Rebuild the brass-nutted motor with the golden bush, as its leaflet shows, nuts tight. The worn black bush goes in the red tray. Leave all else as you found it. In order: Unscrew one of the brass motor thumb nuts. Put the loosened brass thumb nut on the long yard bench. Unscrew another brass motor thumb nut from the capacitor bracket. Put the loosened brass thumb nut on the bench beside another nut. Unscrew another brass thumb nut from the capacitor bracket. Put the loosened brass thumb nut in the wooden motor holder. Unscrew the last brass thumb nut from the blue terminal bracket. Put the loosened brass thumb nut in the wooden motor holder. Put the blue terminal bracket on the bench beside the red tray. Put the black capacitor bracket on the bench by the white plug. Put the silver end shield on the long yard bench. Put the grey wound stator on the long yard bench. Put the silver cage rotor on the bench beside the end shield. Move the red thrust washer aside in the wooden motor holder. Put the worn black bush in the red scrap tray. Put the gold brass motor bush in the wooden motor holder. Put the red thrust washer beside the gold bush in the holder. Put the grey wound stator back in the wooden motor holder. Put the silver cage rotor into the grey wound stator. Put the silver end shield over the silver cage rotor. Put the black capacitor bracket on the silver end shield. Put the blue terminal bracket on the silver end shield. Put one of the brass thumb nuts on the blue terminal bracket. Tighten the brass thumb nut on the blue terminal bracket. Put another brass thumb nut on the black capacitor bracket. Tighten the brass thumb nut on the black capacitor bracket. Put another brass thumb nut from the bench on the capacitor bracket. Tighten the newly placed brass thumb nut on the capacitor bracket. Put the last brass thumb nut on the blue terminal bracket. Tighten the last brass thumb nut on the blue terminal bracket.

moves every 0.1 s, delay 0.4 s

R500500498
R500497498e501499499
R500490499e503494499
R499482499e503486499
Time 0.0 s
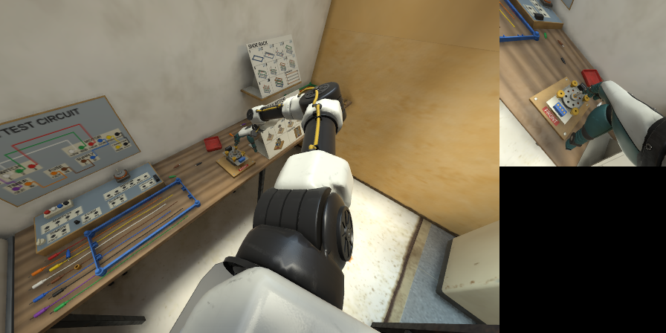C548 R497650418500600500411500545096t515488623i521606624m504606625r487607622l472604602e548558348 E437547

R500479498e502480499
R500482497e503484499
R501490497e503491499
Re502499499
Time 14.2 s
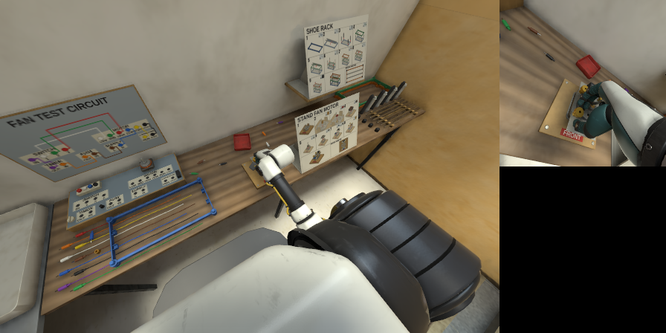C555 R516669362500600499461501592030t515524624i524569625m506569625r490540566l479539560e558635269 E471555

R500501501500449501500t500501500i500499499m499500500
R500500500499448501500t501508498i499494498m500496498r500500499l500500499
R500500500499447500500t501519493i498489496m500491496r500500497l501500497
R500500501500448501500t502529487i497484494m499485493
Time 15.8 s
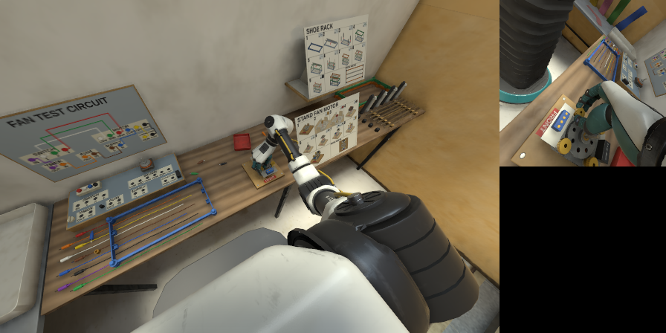C555 R516669362500600499419499441013t517533623i524560625m506562625r491540558l479539553e554621304 E471555

R500499499500555499500
R500499498500559500500
R499500497500558501500
R498501498501557501500
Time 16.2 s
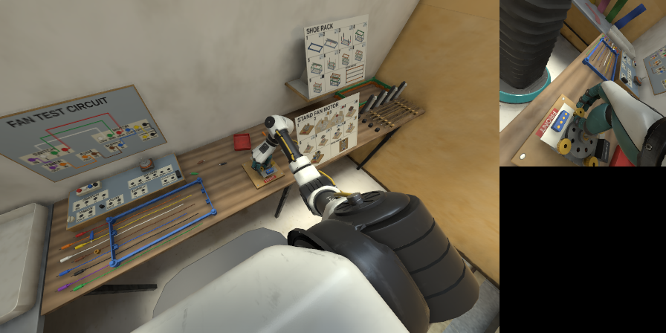C555 R516669363500600500412500452017t517531624i524563626m506563625r491539559l479540553e561622300 E471555

R498502498501556501500
R498502499501555500500t499499500i500501500r500500502l500500502
R498503499501555499500t498499501m501501500r500500504l501498503
R498503499501543499500l500499505
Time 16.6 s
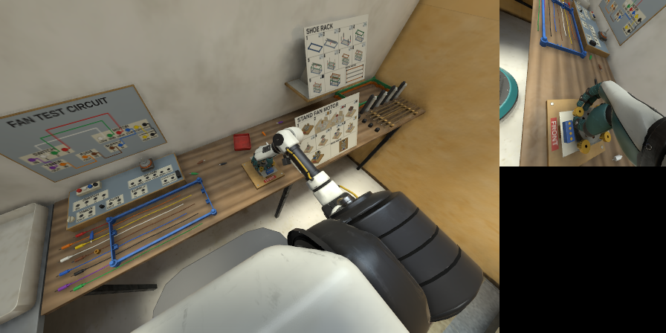C555 R516668363501600499402501519021t518529624i524566625m505565625r491540559l479540553e572624288 E471555

R499502498501524499500t498499500
R500502499500508499500r500500502l500501503
hold
Rr499500502
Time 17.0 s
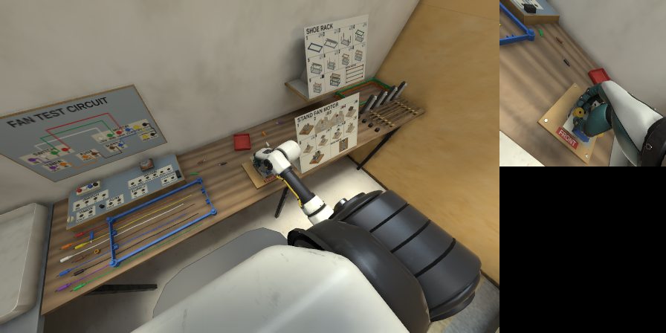C555 R516669362500600500442500581023t517528624i524566625m506566625r491540561l479539555e565632272 E471555

hold
Rr500500502
Rt500503500i500495500m500495500
R500501500500499500500
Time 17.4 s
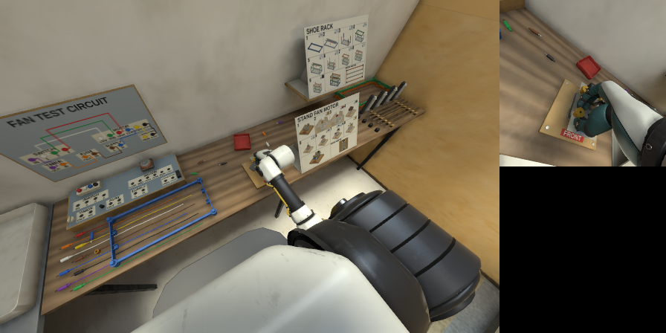C555 R516669362500600500460500592024t515527624i524566625m506566625r491540564l479539559e558635268 E471555

R500501500500488500500t500503501
R500501500500469500500t500502499i500498499m500498499
R500501499500453500500t501514496i499492498m500493497r500501498l500500498
R500501500500446500500t503526490i498487495m499488494r500500497
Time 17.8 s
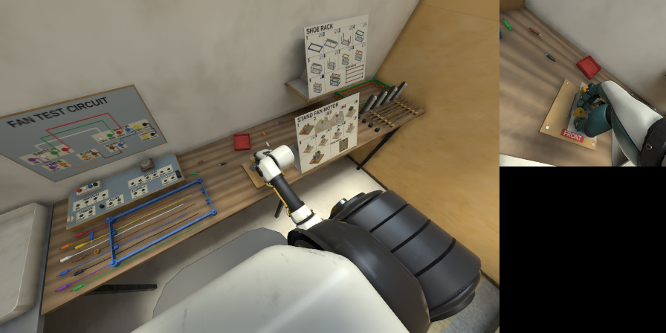C555 R516669362500600500460500592023t515528624i524566625m506565625r490540566l479539559e558635268 E471555

R499501500499444501500t503527489i497484494m499485493r500500497l501500497
R499500500499443501500t502525490m499487494r500500497
R500500500499443501500r500500497l501501498
R500500500500442501500t501522491i498487495m500488495r500500497l500500498
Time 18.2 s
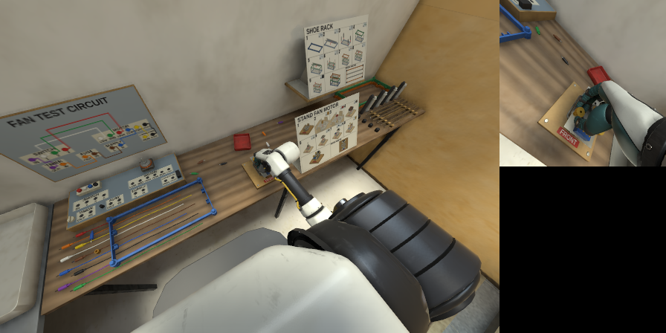C555 R516669362501600500430500572015t515532623i524562625m506562625r491539565l479539559e568631275 E471555

R499500500500439501500t501519493i499488496m500490496l500500498
R499499500499449500500t501516495i499490497m501491497r499500497l500500498
R499499500499471500500t500514496i498491498l500501498
Rt500512497i498492498m500493498r500501498l500501498
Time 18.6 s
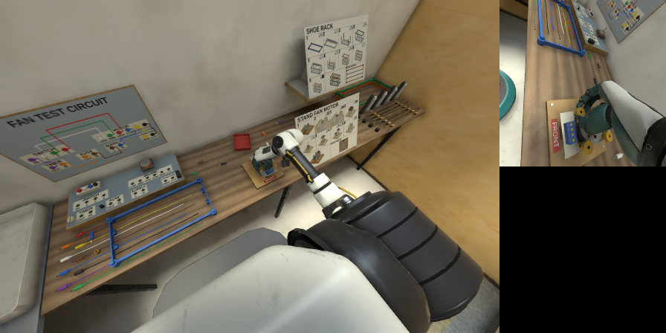C555 R516669362500600500400501493012t516534623i523561625m505561624r491540561l479540556e567623295 E471555

Rt500509497i498494498m500495498l500501498
Rt500506498i499495498m500496498r500501499
Rt500503499i499497499m500497499
Rt500501500i500499500m500499500l500500501
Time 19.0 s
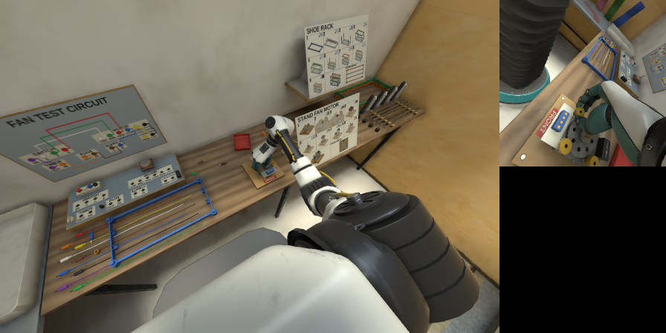C555 R516669362500600500418500442013t515533624i524561625m506561625r490539558l479540553e555622303 E471555

R500499499500505500500t500499500i500501500m500501500r500499501
R500499499500526499500t500498500i500503500m500503500
R500499499500548499500t500496500i500504500m500504500
R500499498500558500500t500497500
R499499497501558501500
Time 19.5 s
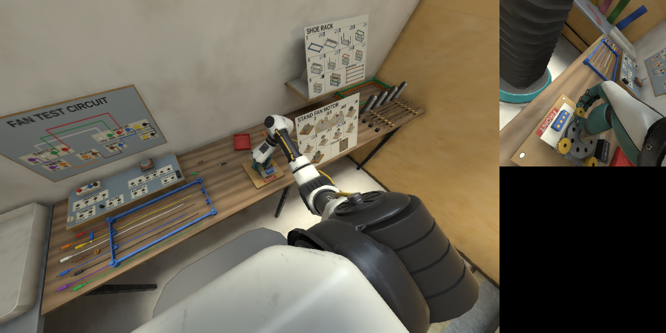C555 R516669363500600500419500441016t515531624i524562626m506562626r490540557l478541552e554622304 E471555

R498500498501557501500
R497501498501557501500r500500502l500500502
R497502498501557500500
R498503499501555500500
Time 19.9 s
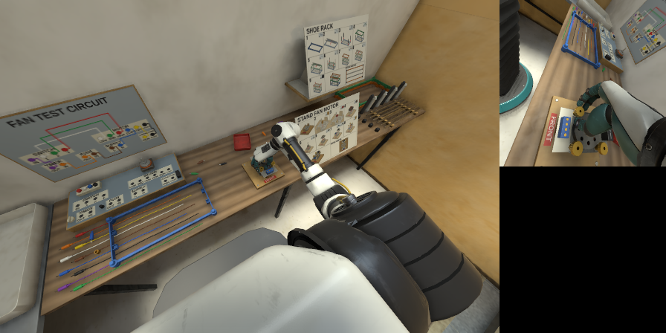C555 R516668363501600500400501499023t515528624i524566626m506566626r490540558l478541552e571624290 E471555

R498503499501551500500r500500502l500500501
R498502499501534500500l500500502
Rm500500499r500500502
Rr500500502
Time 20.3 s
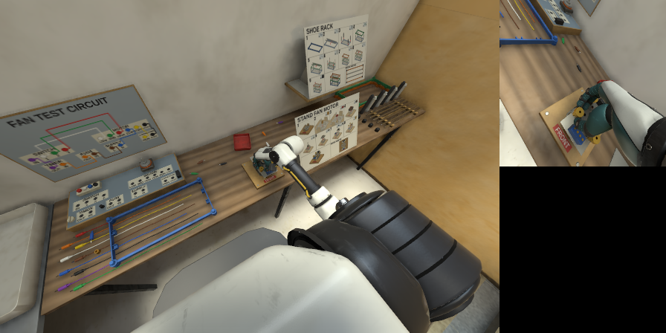C555 R516668362500600499422500562024t515528624i524566626m506567626r490539559l478541554e571629278 E471555

Rr500500502l500500502
Rr500501504l501499503
R499501499t500504500i500495499m500496500l501498503
R499501500500499500500
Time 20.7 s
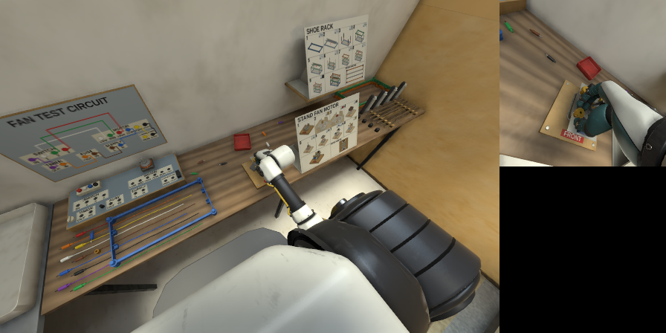C555 R516669362499600500460500592024t515528624i524566626m506567626r490539561l478541556e559635269 E471555

R500501500500488500500m500496500
R500501500500469499500t501510497i499494498m500496498r500500499l500500499
R500501500500453499500t503525490i498488496m499489495r500500497l500500498
R500501500500446500500t504535483i497482493m499484492l501500497
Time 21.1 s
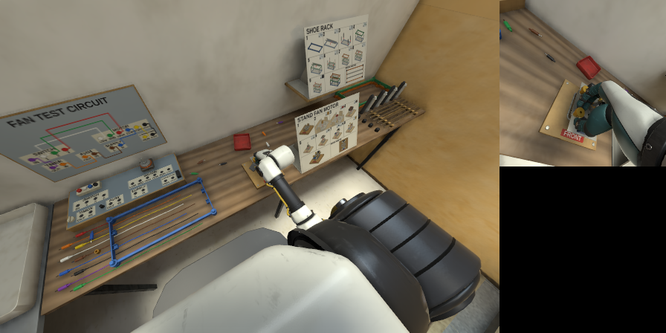C555 R516669362500600500460500592022t515528624i524565626m506566625r491540565l479540559e558635268 E471555

R500500501499443501500t503532484r500500497l501501497
R500500501499443501500t503531485r499500497
R499500501499444501500t502528487m500487494l500500498
R499500501500442501500t501524490i497485495m500489495r500500497l500500498
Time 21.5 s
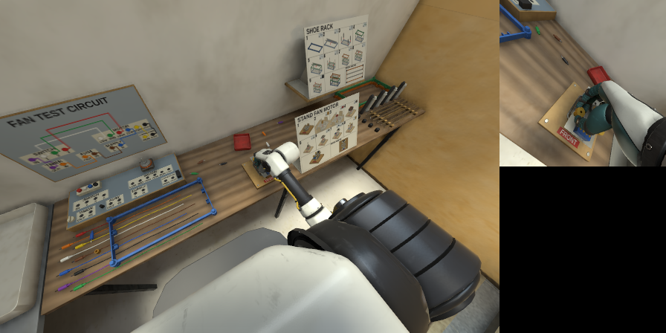C555 R516669362501600500431500572013t516533623i524561625m506562624r491540564l479539558e567631275 E471555

R499500500500438501500t501520492i497488496m500491496l500500498
R498499500499449501500t500516495i498491497m501493498r500501497l500501498
R498499500499471500500t500512496i498492497m501495498l500501498
Rt500509497i498494498m501496499l500501498
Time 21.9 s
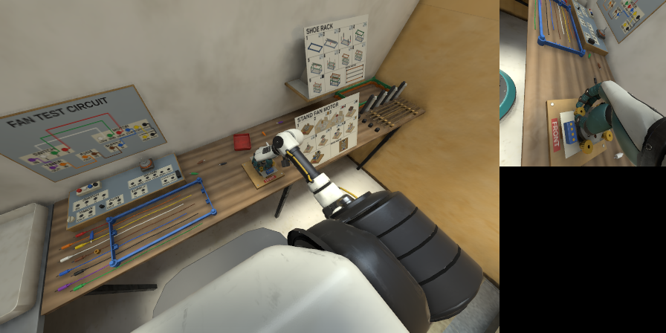C555 R516669362501600500400501504011t516535623i524561625m505561624r490540561l479540555e570624291 E471555

Rt500507498i498495499m500497499r500501498
Rl500501499
Rt500507498r500501499
Rt500503499i500498499m500499499r500500501
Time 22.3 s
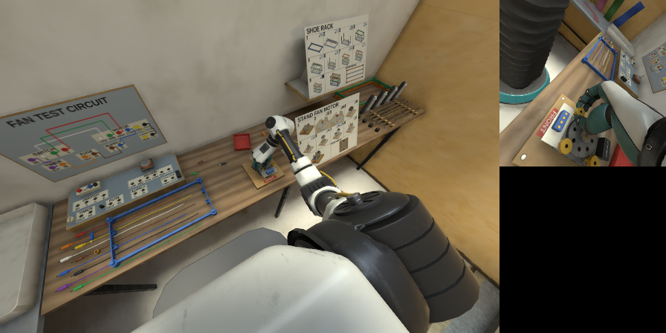C555 R516669362500600500418500442012t515534623i524561625m506562625r490541558l478540553e555622303 E471555

R499499499500505500500t500499500i500501500m500501500r500499501l500499501
R500499499500526500500t500497500i500503500m500503500
R500498499500548500500i500503500m500503500
R500499498500557500500
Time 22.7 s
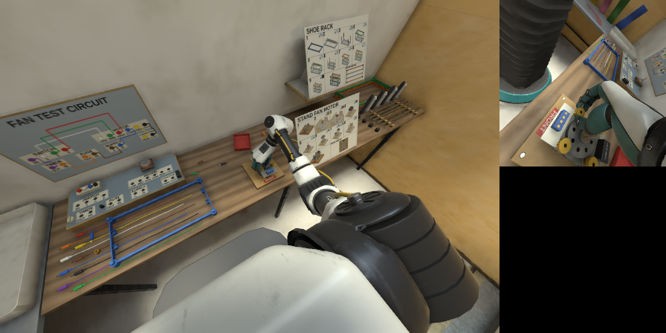C555 R516669363500600500419500441014t515533624i524561625m506562625r490542556l478542551e554622304 E471555

R499499498501558500500
R498501498501557500500
R498502498501557500500t500499500r500500502l501500502
R498503498501556500500
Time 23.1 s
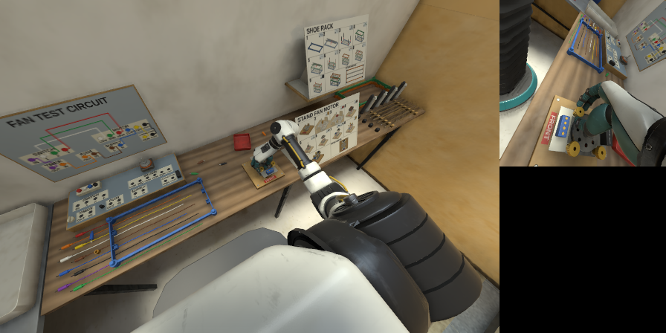C555 R516668363501600500401501490020t515530624i524565625m506565625r490541557l478541552e568623294 E471555

R499503499501555500500t500498500i500501500l501498503
R499503499501551500500t500498501r500500504l501498503
R499502499501535499500l501498503
Rm500501500l500500502
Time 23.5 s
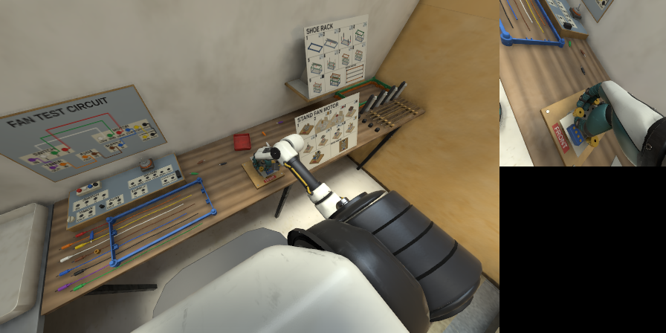C555 R516668362500600499416501555021t515530624i524565625m506566625r490541558l478540553e573627282 E471555

R500502500500503499500r500500502l500500502
Rr500500502
Rl500500502
Rr500500502
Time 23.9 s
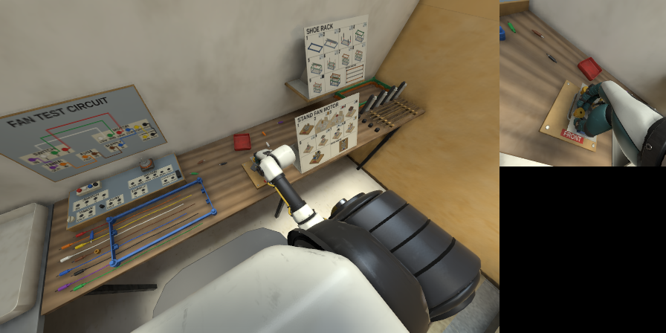C555 R516669362499600500459500591023t515527624i524566625m506566625r490540562l479538557e560635269 E471555

Rt500505500i500496500m500496500l500501501
R499501499500499500500
R499501500500488500500m500496500
R500501500500469500500t501510497i499495499m500496499l500500499
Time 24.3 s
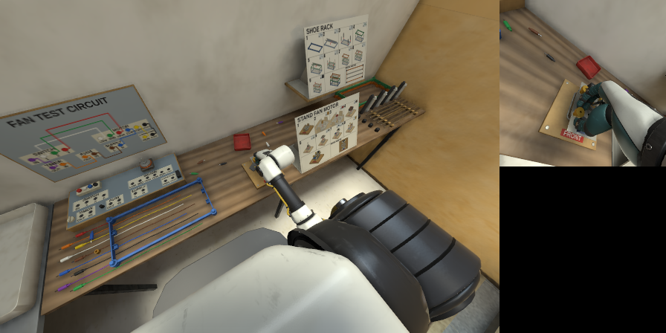C555 R516669362500600500460500592024t515527625i524566625m506567625r490540564l479538559e558635268 E471555

R500501500500453500500t502516494i498493497m500494497r500500497l501500497
R500501500500446500500
R500500501500444500500t500515495i499491497m500492497r500500497l501501497
R500499501499443501500t501521493i499488497m500490497r499500497l500500498
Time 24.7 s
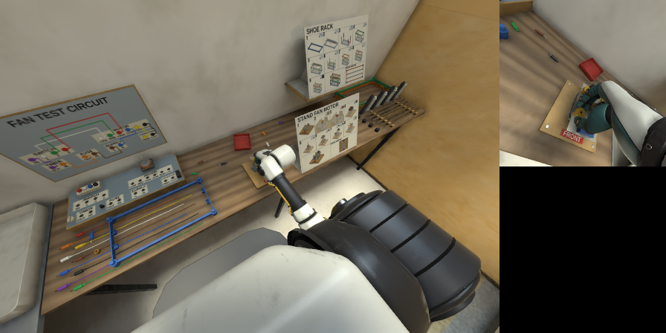C555 R516669362500600500450500587016t515531625i524562625m506563625r490540566l479539559e560634269 E471555

R499499501499443501500t502528488i498484495m499487494l500500498
R499500501499442501500t501526489i497486495m499487494r500500497l500500498
R499500500500438501500t500520492i497490496m500491496l500501498
R498499500500449501500t499514495i498493497m501494498r500501497l500501498
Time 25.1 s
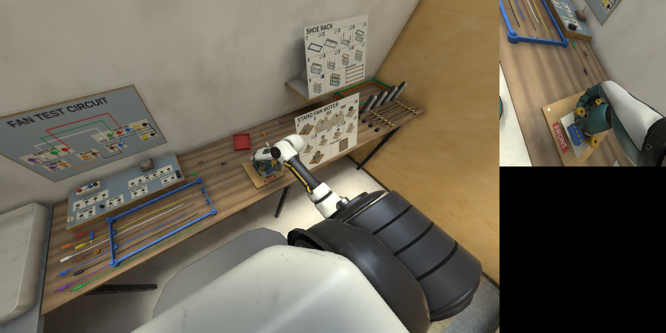C555 R516669362501600500405501532013t516534623i524562625m506562624r491540562l479540556e572627282 E471555

R498499500499471500500t499510497i499494498m501496499l500501498
Rt499507498i499496499m500497499l500501498
Rt498505498i499497499m500498499r500501499
R499500499500500500500t498504499m500499499
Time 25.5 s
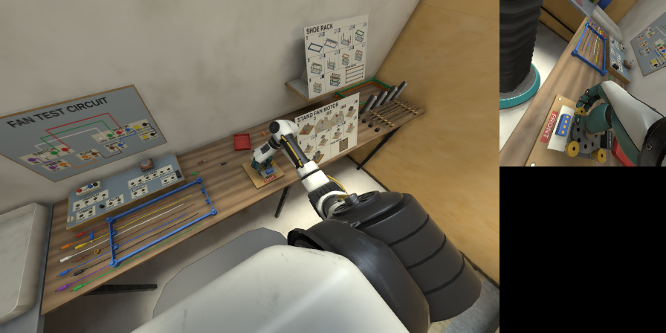C555 R516669362500600501414500448012t516534624i524561625m506561624r490540559l479540553e557622302 E471555

Rt499503499i499498499
R499499499500501500500t500501500i500499500m500499500
R499498499500505500500t501500500i500501500m500501500r500499500
R500498499500526500500t500498500i500503500m500503500
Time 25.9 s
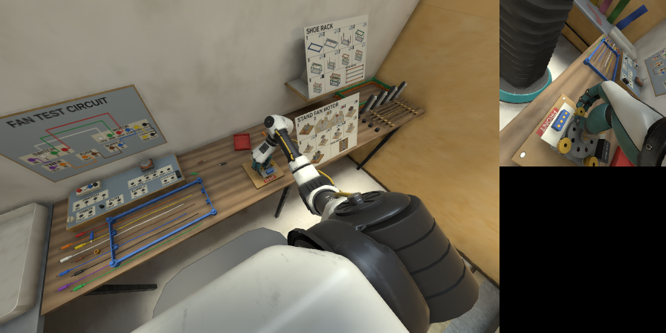C555 R516669363500600500419500441014t515533624i524562625m506562625r490541557l478541551e554622304 E471555

R500499499501547499500t500497500i500504500m500504500
R500500498500558500500m500502500
R499500498500558500500t500498500r500500501l500500501
R499500498500557501500t500498500r500500504
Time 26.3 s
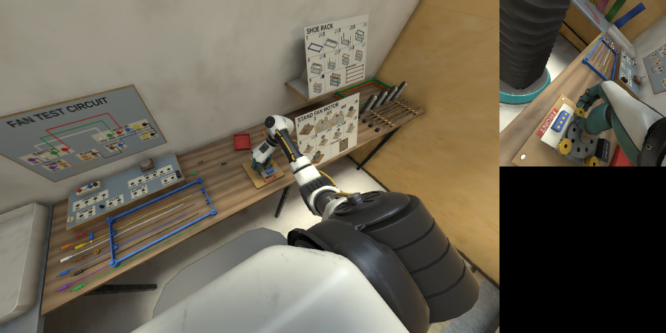C555 R516669362500600500416500446016t516531624i524563625m506563625r490541557l478541551e555622303 E471555

R498501498501557500500m500501500r500499504l501498505
R498502498501557500500r500498503
R498503499501556500500r500500502l500500503
R499503499501551499500r500500502l500500503
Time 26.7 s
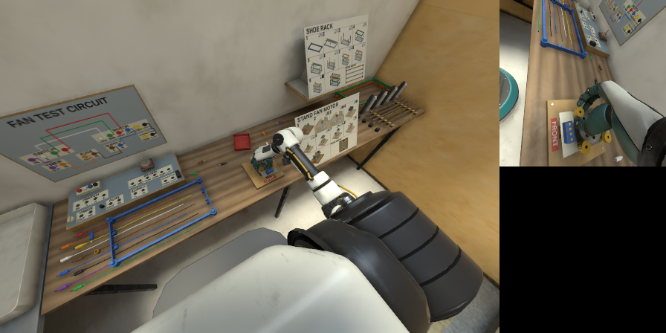C555 R516668363501600499402501519022t515529624i524566625m506566625r490541557l478541552e571624291 E471555

R499503499501534499500r500500502l500499502
Rr500500502l501499503
Rr500500502l500500502
hold
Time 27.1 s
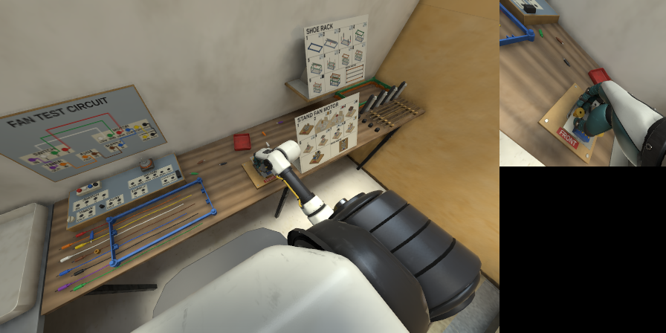C555 R516669362499600499442500581024t515528624i524566625m506567625r490540562l478540556e567631274 E471555

Rr500500502
Rt500504500i500495500m500496500r500501502
hold
R500501500500488500500t500504500m500496500
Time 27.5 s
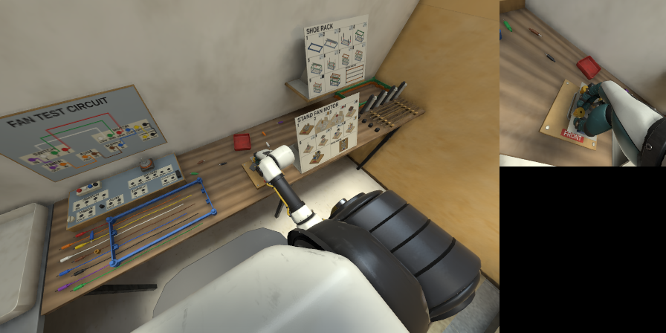C555 R516669362500600500460500592024t515528624i524566625m506567625r491539564l479539559e559635268 E471555

R500501500500468500500t500504499i499498500m500499500r500500499
R500501500500453500500t501513496i498494498m500496498r500500497l501500498
R500500500500446500500t502521492i498490496m500492496
R499500501500444500500t502521491i498488495m500490495r500500497l501500497
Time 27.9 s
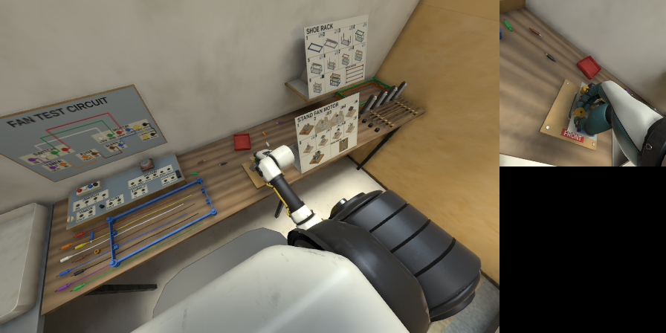C555 R516669362500600500459500591017t515531624i524563625m506563625r491540566l478539560e558635268 E471555

R499500501499443501500t502522492r499500497
R499499501499443501500t502523491i498487496m500490496l500500497
R499499501499441501500t502525489i498487495m500489495r500500497
R499499500500438501500t501523490m500490496l500500498
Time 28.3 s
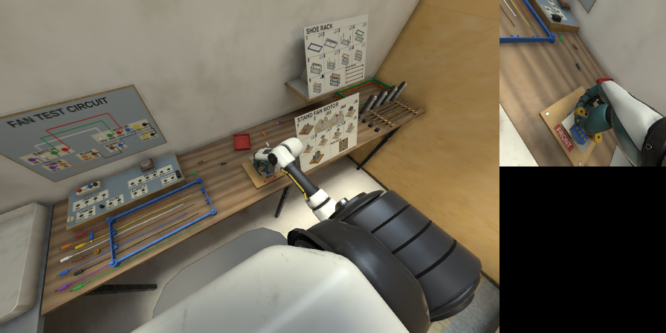C555 R516669362501600500413501550012t516534623i524562625m506562624r491540564l479539558e571629278 E471555

R498499500499448501500t501519492i497489496m500491496r500501497l500501498
R498499499499471501500t500517494i497490497m499492497l500501498
Rt500515494i498491497m499493497r500501498l500501498
Rt500515495m500494498r500501498l500501498
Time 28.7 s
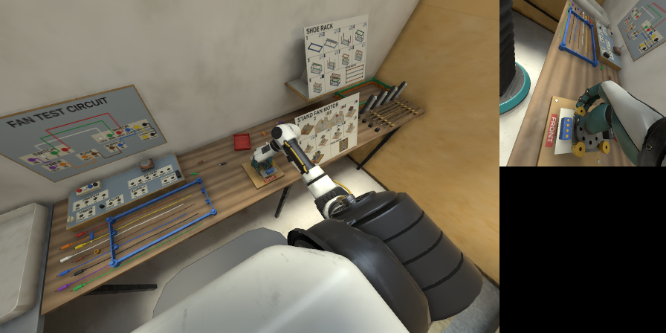C555 R516669363501600500404501474011t516535623i524562625m506562624r490540560l479540555e566623295 E471555

R499499499t500514495i499492497m501495498
Rt500510497i499494498m500496499
R499499499500501500500t500504499i499498499m499498499r500500501
R499498499500505500500t500499500i500501500m499501500l500499501
